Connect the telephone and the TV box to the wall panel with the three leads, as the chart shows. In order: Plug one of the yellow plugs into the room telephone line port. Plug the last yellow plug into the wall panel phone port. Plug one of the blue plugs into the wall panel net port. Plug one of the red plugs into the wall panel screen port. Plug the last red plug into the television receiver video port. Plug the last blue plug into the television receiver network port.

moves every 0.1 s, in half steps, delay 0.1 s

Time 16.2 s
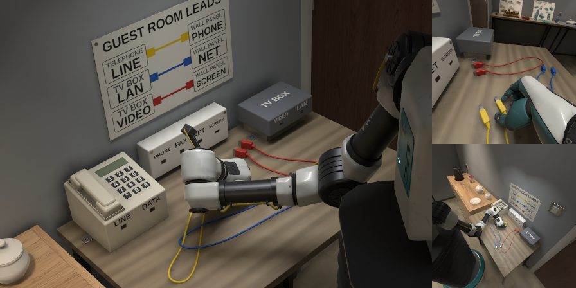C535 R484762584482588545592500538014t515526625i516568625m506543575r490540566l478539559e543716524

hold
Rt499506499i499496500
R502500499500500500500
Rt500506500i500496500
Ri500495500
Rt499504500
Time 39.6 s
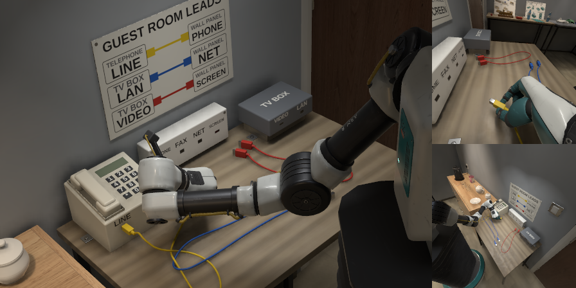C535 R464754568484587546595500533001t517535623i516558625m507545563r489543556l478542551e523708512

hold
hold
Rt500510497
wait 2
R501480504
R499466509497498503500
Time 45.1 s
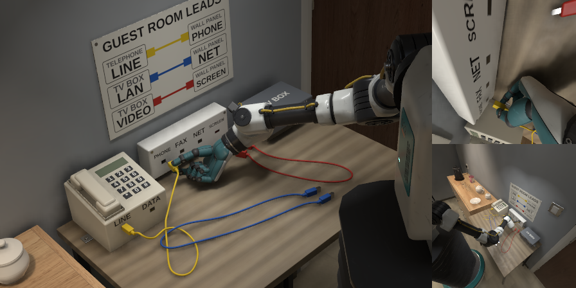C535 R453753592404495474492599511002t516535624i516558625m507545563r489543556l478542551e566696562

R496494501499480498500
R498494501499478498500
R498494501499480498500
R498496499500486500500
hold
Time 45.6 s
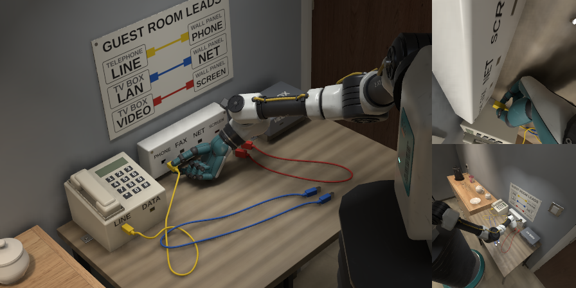C535 R453753592409496459491599508002t516535624i516558625m507545563r489543556l478542551e558694563

hold
R501496498
Rt502511497
hold
hold
hold
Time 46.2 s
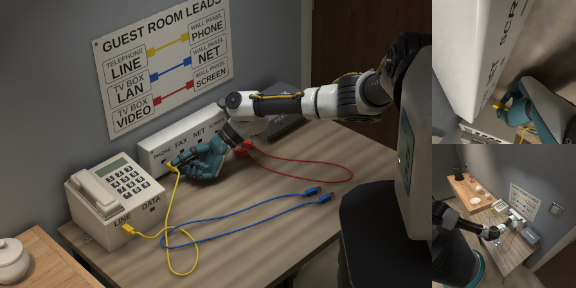C535 R453753592409495458491599508002t516535624i516558625m507545563r489543556l478542551e557694563

hold
hold
R499494498497500497500
R499494498494502494500
R500494500491504492500
R500496500491504492500
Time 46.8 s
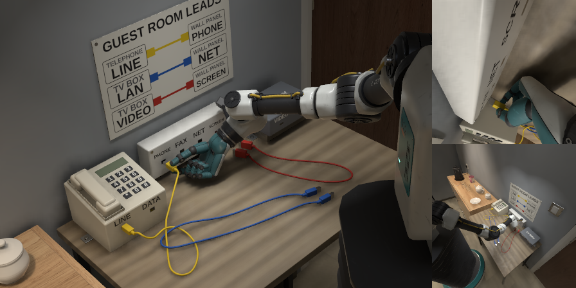C535 R452753592409497459494600505002t516535624i516558625m507545563r489543556l478542551e557694563

R498494501
R496496501
R497496503
R495496504
R495494504
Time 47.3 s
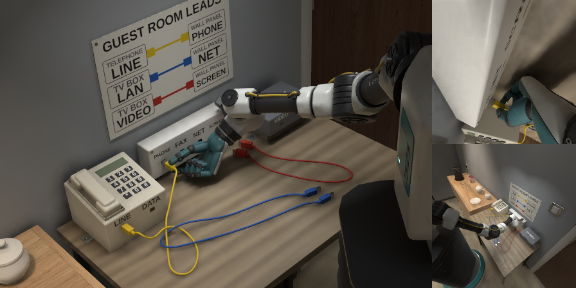C535 R451753593408498460496600502002t516535624i516558625m507545563r489543556l478542551e554694563

R495494506
R494492506t502512496i502487496
R494492506t503515495i503484494
R494492506500500500500t504518494i503481493
R493494504t504520492i504479491
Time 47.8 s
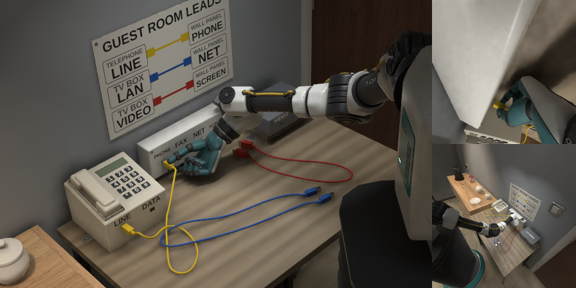C535 R450752595409498460497600502001t515536624i516559625m507545563r489543556l478542551e551693562

Rt505522491i505476489
R494492502t505524489i502473486
Ri499472486
Rt508524490i504473487
hold
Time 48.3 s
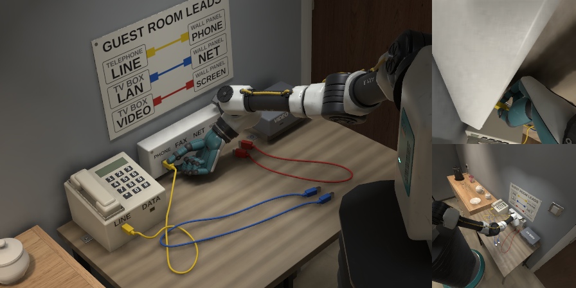C535 R450753595409498460497600502000t513537623i517558625m507545563r489543556l478542551e550693562

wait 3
Rt509525489i505474488
hold
R503494495
R509496487
R513498481t509524490i505475489
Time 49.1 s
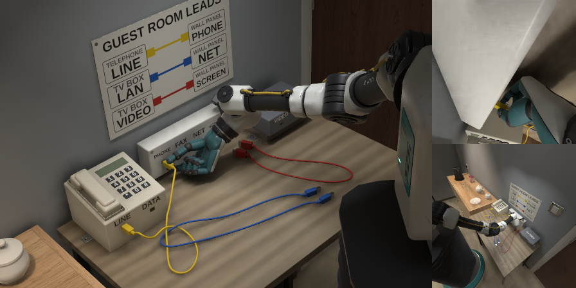C535 R450752595408498460497600502000t515536624i516558625m507545563r489543556l478542551e551693562

R515498481t507516494i503483493m500500499
R512496486t503515494i503485494
R511496488t501519493i503483493
R508496491t500520492i502481492
Rt499511496i501489496
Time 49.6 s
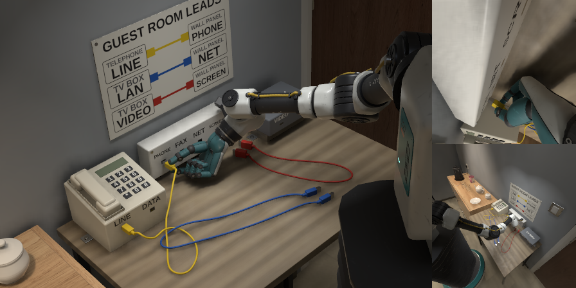C535 R452753592409498460497600502001t520535624i516557625m507545562r489543556l478542551e557694563

Rt499511497i502490497
Rt498511497
Ri502489496
hold
hold
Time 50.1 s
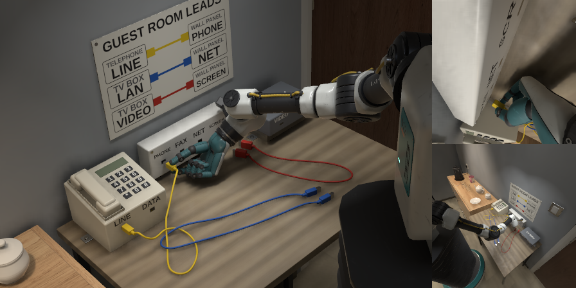C535 R452753592409498460497600502002t519535624i516558625m507545562r489543556l478542551e557694563

hold
R503494497
hold
hold
hold
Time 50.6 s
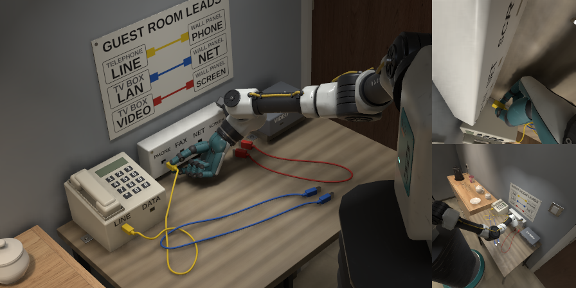C535 R453752592409498460497600502002t519535624i516558625m507545562r489543556l478542551e557694563

R498498501504496501500
R496500501507494502500t498511497m500500501
R496498501507494502500
R498498501
R497496503
R497496503
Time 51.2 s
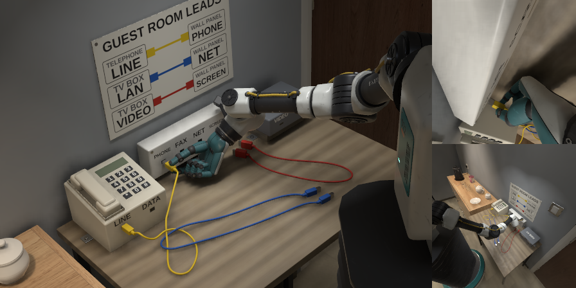C535 R452753593410499456496600506002t517535625i516558625m507545563r489543556l478542551e554694563

R495494504
R495494504
R495492504t501513495i502487495
R494492506t502515494i503484493
R494492506t502517493i503481492
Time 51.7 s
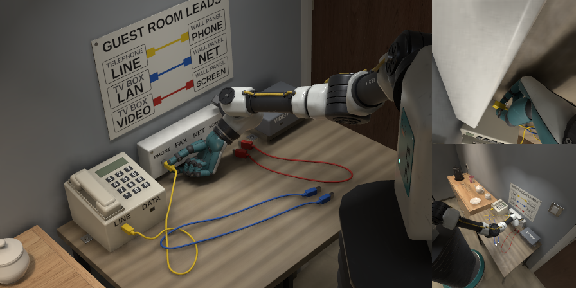C535 R451753594410499456496600506001t516536624i516558625m507545563r489543556l478542551e551693562

R493492504t502520492i504478490
Rt503522491i505476489
Rt504525490i505474488
hold
hold
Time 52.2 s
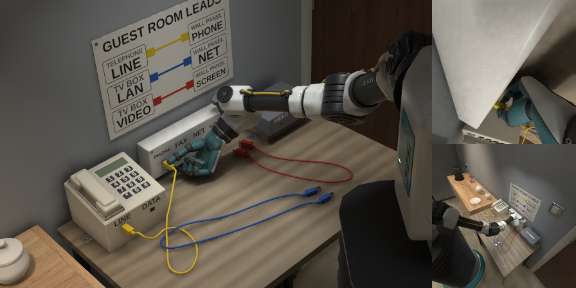C535 R450753595410499456496600506000t515536624i516558625m507545563r489543556l478542551e549693562

Ri505474487
R498494501t502512496i503486495
R501494498t500499500i500499500
R504494493498500499500t500498500i499502500
R509494487492500494500t500497500i499503500
R511492482489500491500t500498500
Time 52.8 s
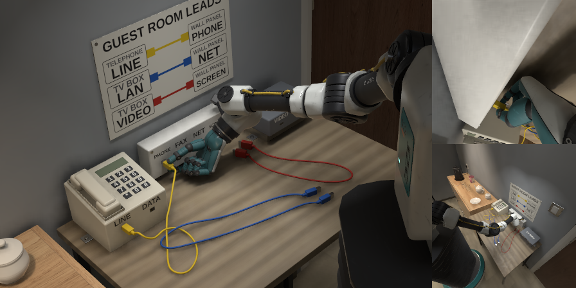C535 R451753594410499456497600503004t515534624i515561625m507545563r489543556l478542551e551693562

R515492481488500487500
R514492485491500490500t500498500m500500502r500499502l500499501
R508494491494500495500
R503496495498500499500m500500502r500499503l501498502
Rt500499500i500501500m500497504r500499504l501498503
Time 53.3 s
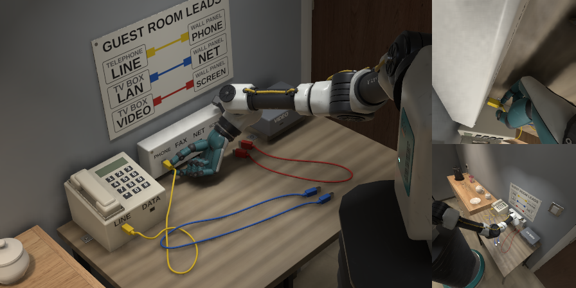C535 R453752592410502456504600497008t515531624i515562625m507545565r490541558l478540552e553693563

Rt500504500i501495500m499499510r500499508l501499507
hold
Ri501494500
Rt500504500i500499499m500500501
hold
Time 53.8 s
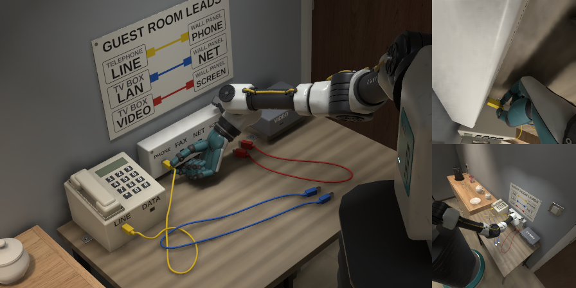C535 R453752592410502456504600496000t515536624i516558626m506544575r490540566l479539559e553693563

Rt500503500
Rt500501500i500498500
Rt501505498i501493498m500500498r500500498l500500499
Rt501506498i501491498m500500497r500500497l501500497
Rt501507498m500500497
R500494500m500500497r500500497l501501497
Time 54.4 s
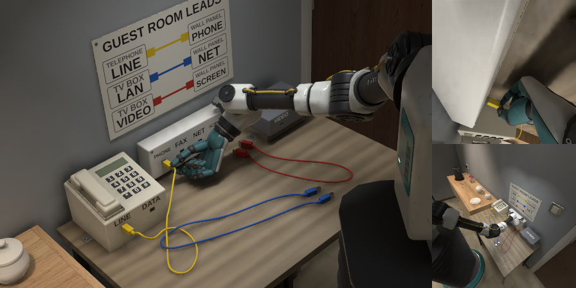C535 R453752591410502456504600496000t515538624i516557625m506544572r490540564l479539557e553693563

R497492503t501507498m500500497r500500497
R493492504i501492498m500500497l500500498
R492492507t502509497i502490496m500500497r500500497l500500498
R488490510t502511496i502488495m500500497l500500498
R486488510t502513496i502486495m500500497r500501497l500501498
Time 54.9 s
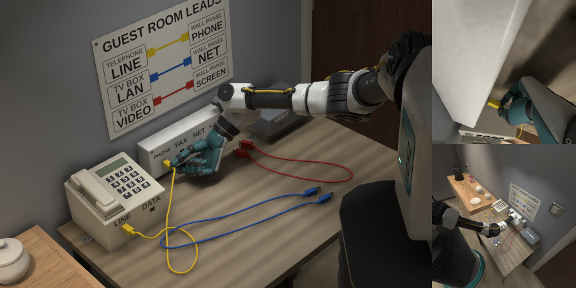C535 R452752592410502456504600496000t514539624i516557625m506544567r490540560l479540554e551693563

R485488513t503514495i503484494m500500497l500501498
R486488515t503515495i503481493m500500497r500501498
R486490510t503515494m500501498r500501498l500501499
Ri504480492
Rm500501499r500501499
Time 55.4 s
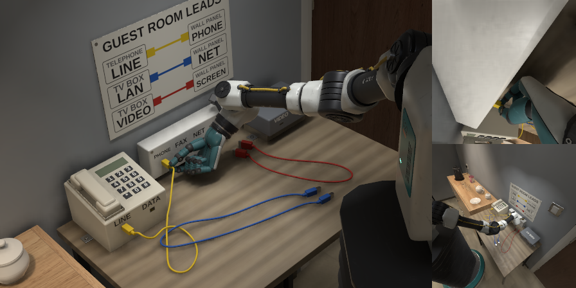C535 R451752593410502456505600496000t513542623i515559626m506545563r490542556l478541551e547692562

Rr500501499
hold
hold
R492490502t503512496i502481493
R501494496t502511496i501482493r500501500
R502496493t502505498i500488495m500499503r500499502l500499501
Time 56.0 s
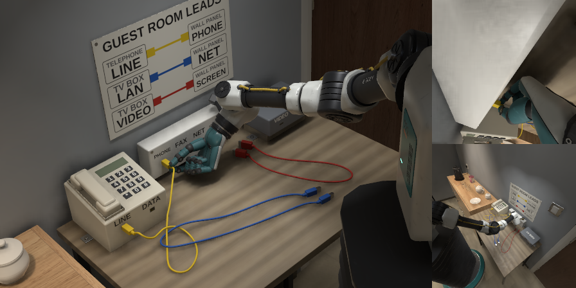C535 R452752593410502456505600495000t515542623i518559626m506545563r490543556l478542551e550692563

R502496493t500495500i499499498m500499505r500499504l501499503
R506494492t500489501i499507500m500497508r500498508l501498507
R513492494t501488501i499508500m500499508r500499505l500499504
R526490496i499507501
R542484500i500503500m500500502r500500502l500500502
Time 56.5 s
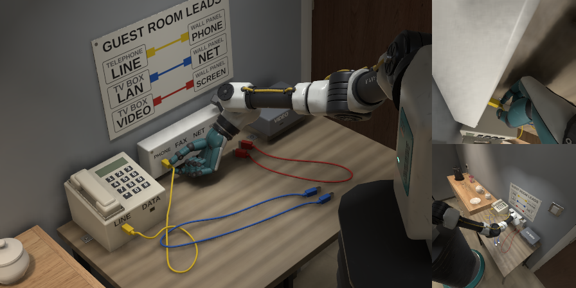C535 R453752592410502456504600496009t515530624i515564625m506543572r490541563l478539557e555692564

R556462500t500499500m500500502
R563440493503496503500r500500502
R560442484511480509500m500501501r500500502l501500501
R554456477522462516500t500498500i500502500
R544478480528450525500
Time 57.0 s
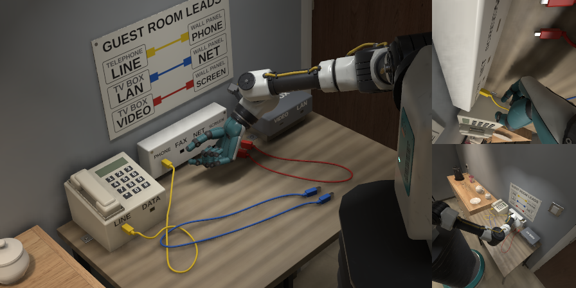C535 R466742591413501450500600501012t515528624i515566625m507543575r490541566l479539559e571678575

R538490482532446528500l500500501
R537496483530444531500
R538496480530444531500
R542494479531444532500
R544494478531446534500
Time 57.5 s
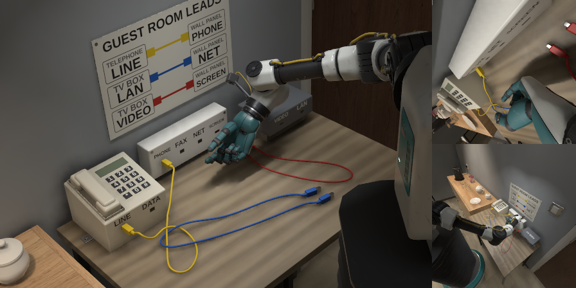C535 R477741585444501417471594520015t515526624i515568625m507544575r490541566l479539560e569678575

R542494479529446535500
R542494479528446535500
R542494479526444536500
R542494479526444536500
R542494479524444539500
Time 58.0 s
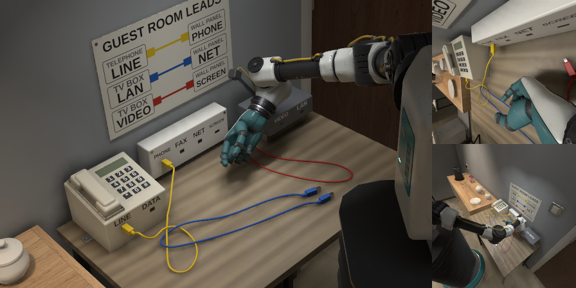C535 R489741580484512402436574519015t515526624i515568625m507544575r490541566l479539560e566680574

R542494479524446537500
R542496481522446537500
R542496481520444538500
R541496483518444538500
R538496482518442538500
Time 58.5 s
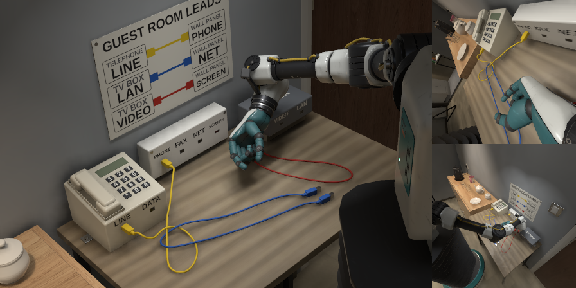C535 R501741577522531408412548495015t515526624i515568625m507544575r490541566l479539560e564681573

R539496484516442537500
R539498484515440535500
R540500488513442536500
R538500488511440536500
R539500490509440535500
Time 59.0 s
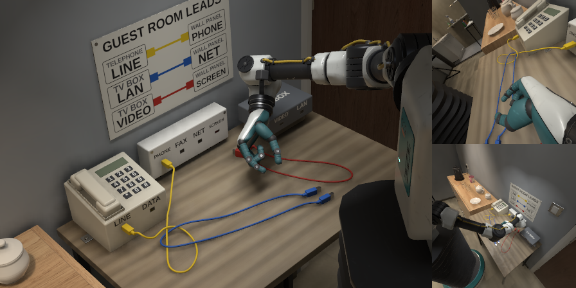C535 R511743575549553431413523456015t515526624i515568625m507544575r490541566l479539560e564681573

R537502491508438533500
R537504491508438533500
R537504491506440532500
R536504493505440530500
R532506496504444528500
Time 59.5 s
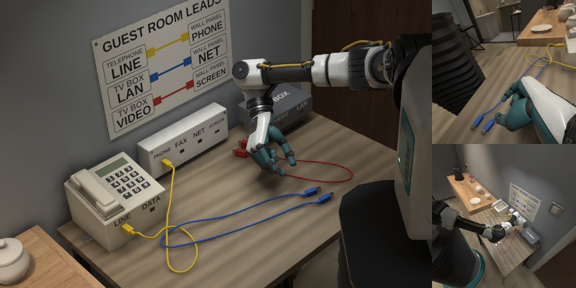C535 R520745574559572464443506418015t515526624i515568625m507544575r490541566l479539560e566681573

R526510496503450522500
R522518497501460516500
R513526496499476511500
R506528498
R501518498
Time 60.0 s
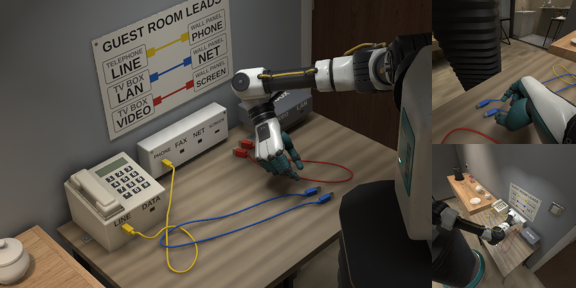C535 R525750575555582484472500404015t515526624i515568625m507544575r490541566l479539560e567685571

hold
hold
hold
R506504494
R514514492
R522524489
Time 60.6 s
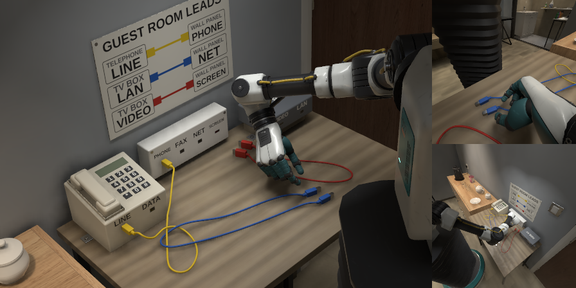C535 R526753575555582484472500404015t515526624i515568625m507544575r490541566l479539560e568686570

R524528489
R524528489
R518524490
R512518492502498499500
R509514495
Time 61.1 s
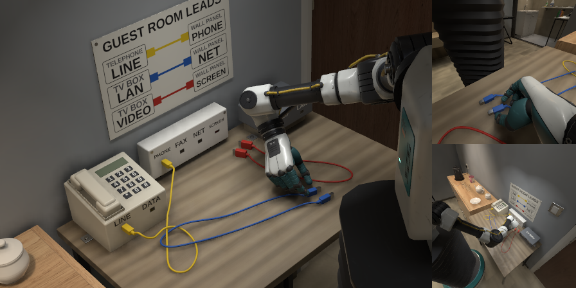C535 R531760573555582484472500404015t515526624i515568625m507544575r490541566l479539560e570689568

hold
hold
hold
Rt500505500i500496500
hold
Rt500505500i500496500
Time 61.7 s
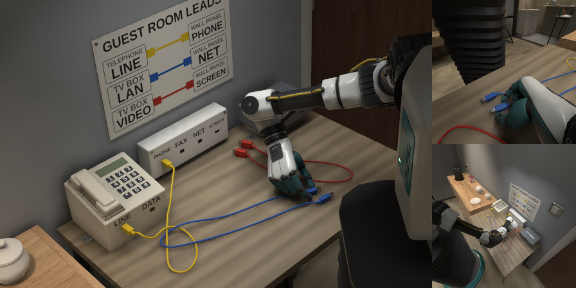C535 R532762573556582485473501404012t515528624i516566625m507544575r490541566l479539560e570689568

Rt500504500i500496500
Rt500504500i500496500
Rt500505500i500495500
Rt500504499i500496499
Rt501514495i502486495m500500497r500500498l500500498
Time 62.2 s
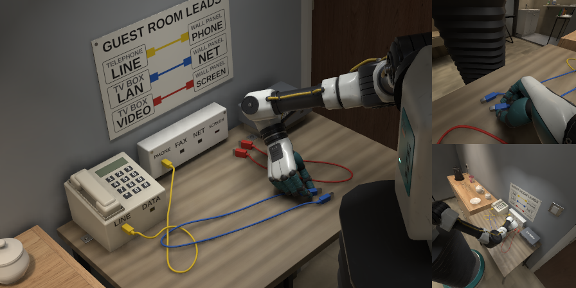C535 R532762573556582485473501404004t515533625i515561626m507544575r490541566l479539560e570689568

Rt502523490i504477490r500500497
Rt503525489i505476489m500500497l501500497
Rt503525489i505475488m500500497r500500497
Rt503524490m500500497r500500497l501501497
Rm500500497
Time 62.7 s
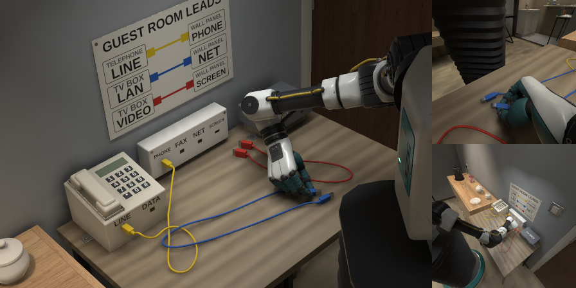C535 R532762573556582485473501404000t515537623i516559625m507544570r490541562l479539556e570689568

R501494498m500500497r500500497l500500498
R501490498m500500497l500500498
R499486498m500500497r499500497l500500498
R499480498
R499474498m500500497r500501498l500501498
